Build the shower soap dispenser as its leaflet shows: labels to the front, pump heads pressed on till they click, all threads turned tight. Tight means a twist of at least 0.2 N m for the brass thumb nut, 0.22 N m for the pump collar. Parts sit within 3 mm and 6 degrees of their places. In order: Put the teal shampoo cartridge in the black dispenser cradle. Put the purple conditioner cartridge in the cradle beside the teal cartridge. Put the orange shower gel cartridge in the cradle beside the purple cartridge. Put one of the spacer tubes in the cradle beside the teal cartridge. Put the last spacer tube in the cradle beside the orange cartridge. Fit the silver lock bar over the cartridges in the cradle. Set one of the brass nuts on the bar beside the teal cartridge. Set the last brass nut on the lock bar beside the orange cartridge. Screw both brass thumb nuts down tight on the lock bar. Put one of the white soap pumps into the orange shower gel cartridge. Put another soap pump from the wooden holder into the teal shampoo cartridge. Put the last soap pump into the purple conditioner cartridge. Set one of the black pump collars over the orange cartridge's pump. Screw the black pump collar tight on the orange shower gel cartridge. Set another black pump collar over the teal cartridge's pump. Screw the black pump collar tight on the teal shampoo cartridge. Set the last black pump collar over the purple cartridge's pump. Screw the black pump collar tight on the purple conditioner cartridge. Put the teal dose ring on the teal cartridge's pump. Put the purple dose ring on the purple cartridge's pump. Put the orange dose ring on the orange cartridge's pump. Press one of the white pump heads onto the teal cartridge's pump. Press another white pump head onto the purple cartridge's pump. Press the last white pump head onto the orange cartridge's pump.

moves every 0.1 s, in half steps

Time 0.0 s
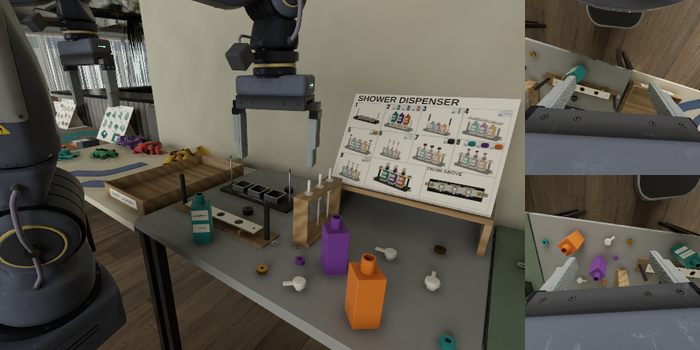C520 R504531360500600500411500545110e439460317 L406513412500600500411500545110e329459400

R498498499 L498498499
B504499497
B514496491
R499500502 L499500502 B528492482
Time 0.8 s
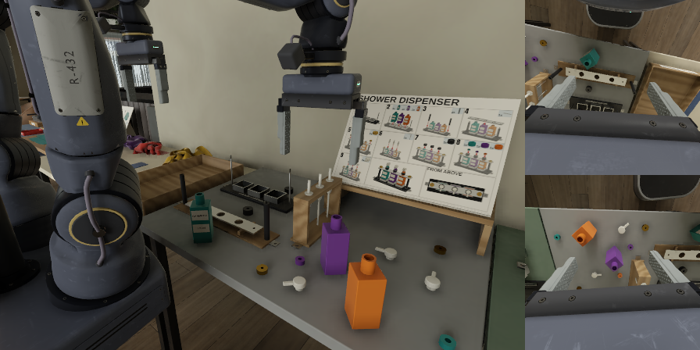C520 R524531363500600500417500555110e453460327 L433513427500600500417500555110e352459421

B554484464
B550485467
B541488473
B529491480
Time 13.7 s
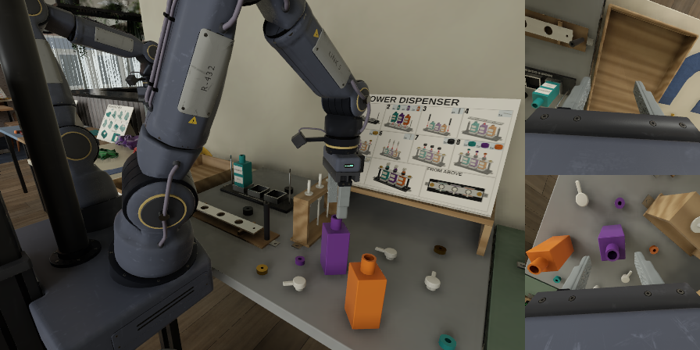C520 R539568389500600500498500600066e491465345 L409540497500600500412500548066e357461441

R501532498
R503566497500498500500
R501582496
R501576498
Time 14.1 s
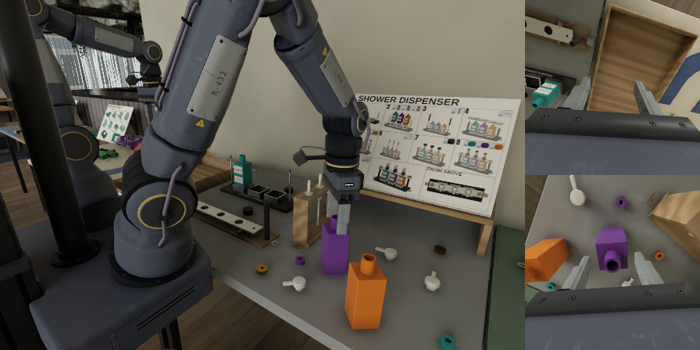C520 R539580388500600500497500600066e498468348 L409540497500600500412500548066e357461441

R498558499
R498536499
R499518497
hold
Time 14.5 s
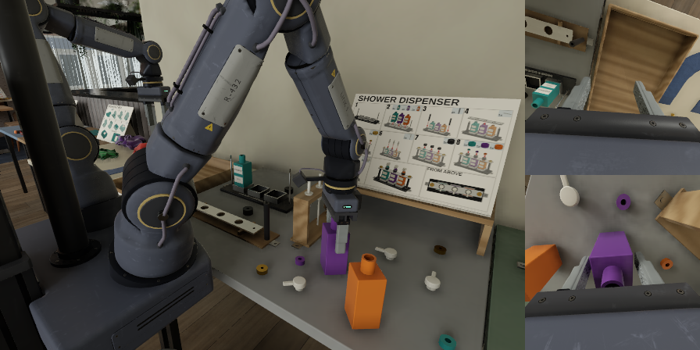C520 R539590388500600500497500600066e504471352 L409540497500600500412500548066e357461441

R498498499
R498498499501500498473
hold
hold
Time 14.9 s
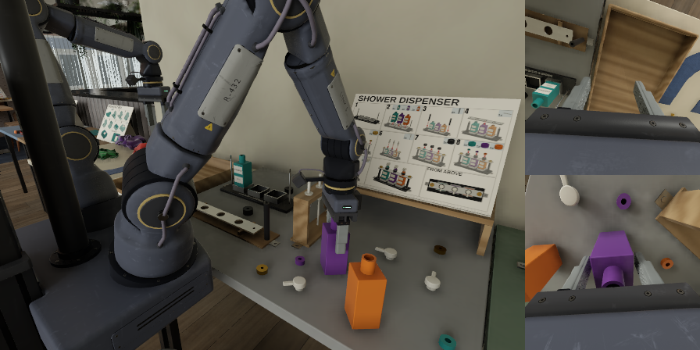C520 R539590388501600500497500600059e504471351 L409540497500600500412500548066e357461441

hold
hold
hold
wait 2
R498474499500498500500
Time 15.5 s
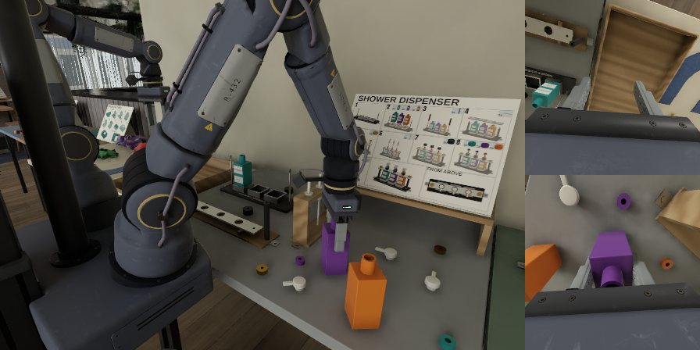C520 R539589388500600500497500600050e504471352 L409540497500600500412500548066e357461441

R498446499500494500500
R498416499500478500500
R498398499500462500500
R497390501500454500500
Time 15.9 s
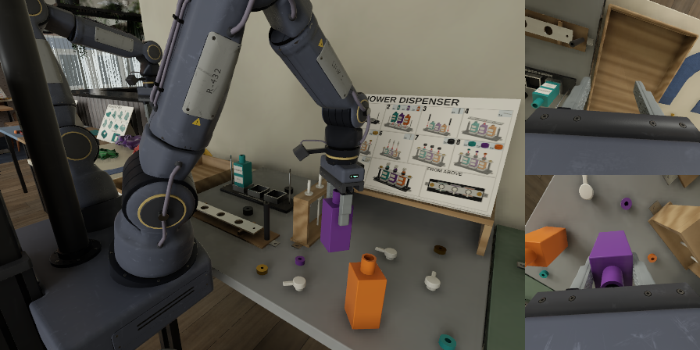C520 R539571388501600500477500597050e494466346 L409540497500600500412500548066e357461441

R495392507500454500500
R491396518500454500500
R485398533500454500500
R476412551500454500500
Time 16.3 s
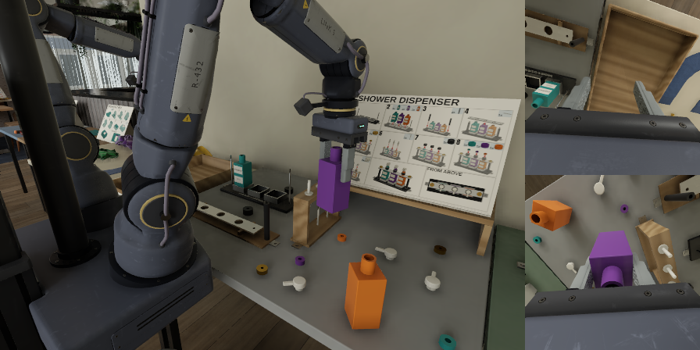C520 R537551392500600500449500586050e485463342 L409540497500600500412500548066e357461441

R468428567500454500500
R463452582500454500500
R459474591500454500500
R457492597500452500500
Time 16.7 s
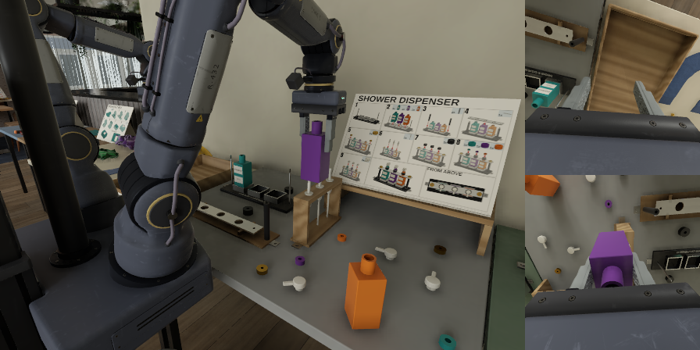C520 R529540412500600500419501559050e488463346 L409540497500600500412500548066e357461441

R456504599500452500500
R455512596500454500500e550522555
R455514596502454501500
R458514593502454501500
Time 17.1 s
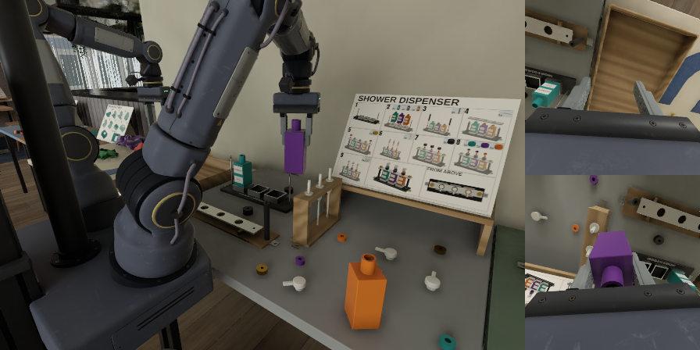C520 R519543434500600500404500527050e498468358 L409540497500600500412500548066e357462441

R455516596502454501500
R456516593500454500500
R458516593500454500500
R457516597502454501500
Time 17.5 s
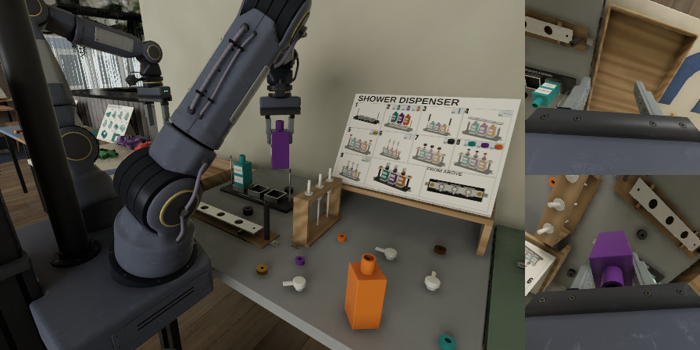C520 R510547455500600499400500492050e504474376 L409540497500600500412500548066e357461441

R458516593502454501500
R458520593501454498500
R458528593501454498500
R460538588502454501500
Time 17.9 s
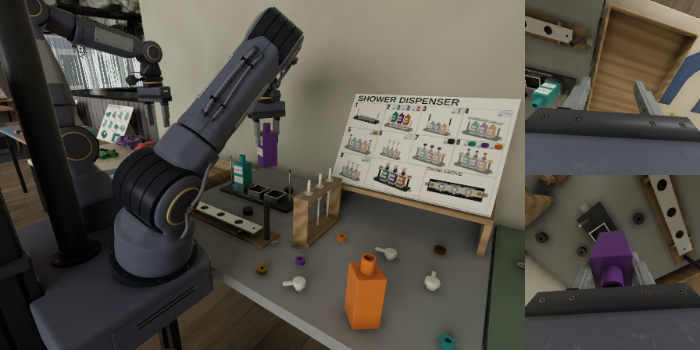C520 R501553476500600499409500458050e504484396 L409540497500600500412500548066e357461441

R462548584502454501500
R469562572502454501500e491562574
R475572555502456501500e496562561
R485570533501464498500e500550540
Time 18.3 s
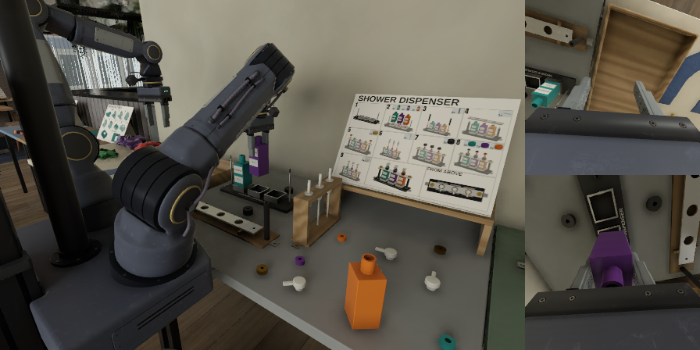C520 R495568491500600499428499430050e502497412 L409540497500600500412500548066e357461441

R494558515501472498500e504536523
R499534502502484501500e505518508
R501508498502494501500
hold
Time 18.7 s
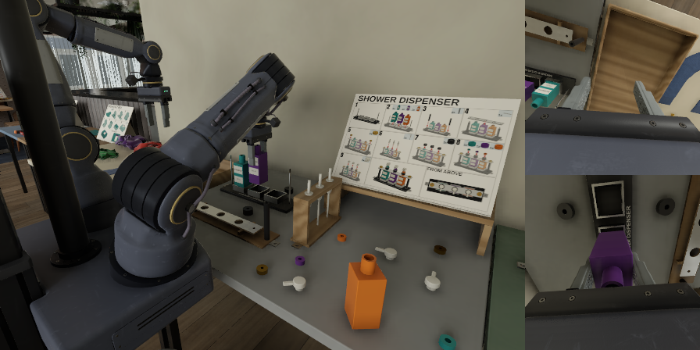C520 R494574492500600500436500423050e503501415 L408540497500600500412500548066e357462441

hold
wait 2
R501498496
hold
R501496496
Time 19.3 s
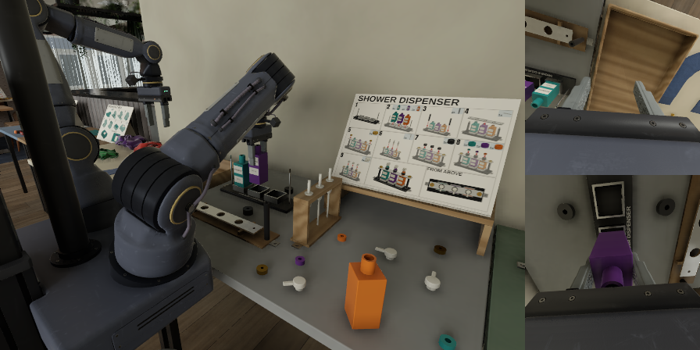C520 R494574492500600500436500423050e503501415 L409540497500600500412500548066e357462441

hold
hold
hold
R499514497
R499530497
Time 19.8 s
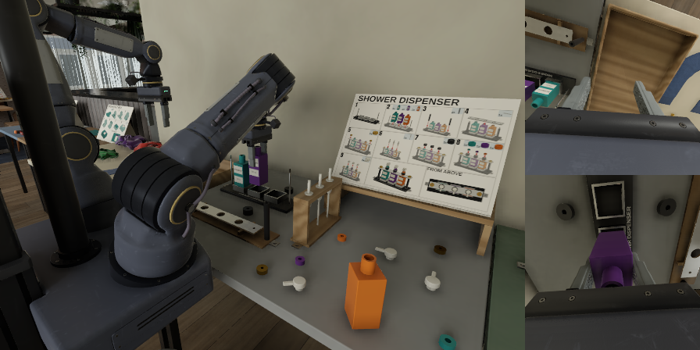C520 R494575492500600500436500423050e503502415 L408540497500600500412500548066e357462441

R499530497
R499522497
R499518497
R501520496
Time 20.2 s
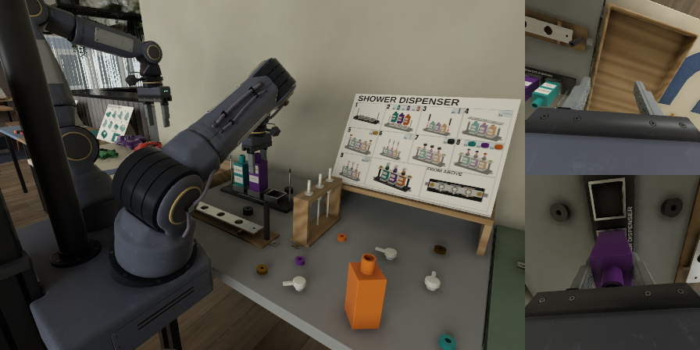C520 R494582492500600500436500423050e504504416 L408540497500600500412500548066e357462441

R503524497
R505524498
R505514498
hold
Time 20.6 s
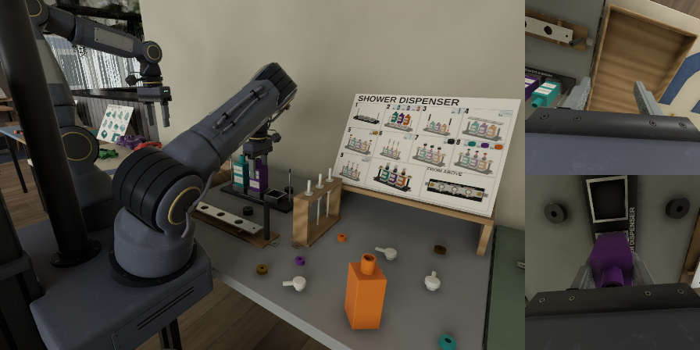C520 R494587492499600500436500423050e505506417 L408540497500600500412500548066e357462441

hold
R503500497499500497516
hold
hold
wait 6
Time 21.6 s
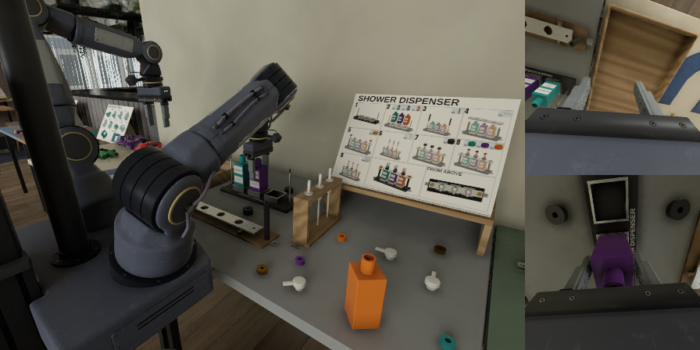C520 R495587492500600500436500423066e504506417 L409540497500600500412500548066e357462441

hold
hold
hold
R499464497
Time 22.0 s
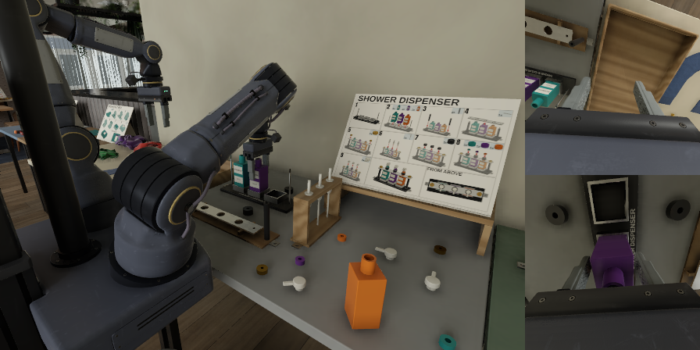C520 R495587492501600500436500423066e504506417 L409540497500600500412500548066e357462441

R499426497
R499398497
R502394490500504500500
R509396469498510499500e500456466
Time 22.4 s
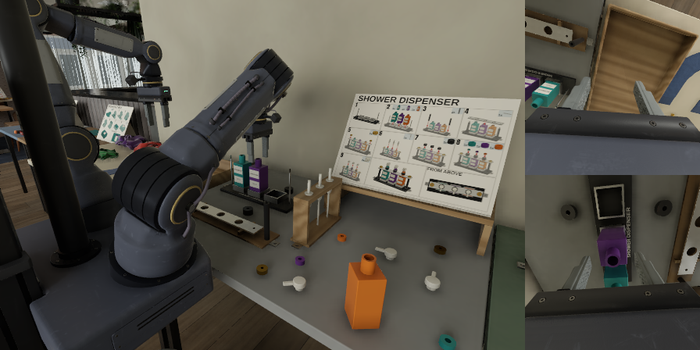C520 R495568491501600500436501424066e502498414 L408540497500600500412500548066e357462441

R519408443499514497500e513450449
R531436418497518497500
R536458400496518499500
R536480394496518499500
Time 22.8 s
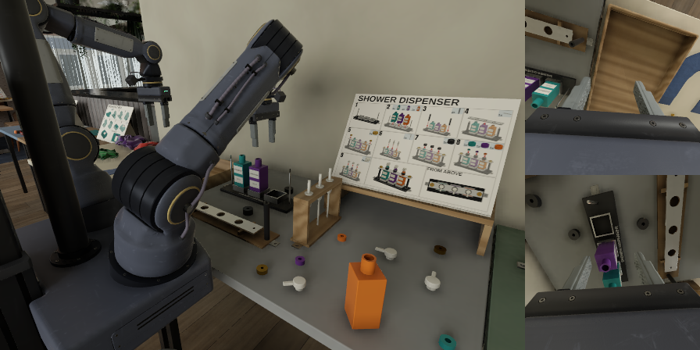C520 R500554478503600499428501431066e506486399 L408540497500600500412500548066e357461441

R538492388496518499500
R537502390496518499500
R538508388496518499500
R536510388496518499500
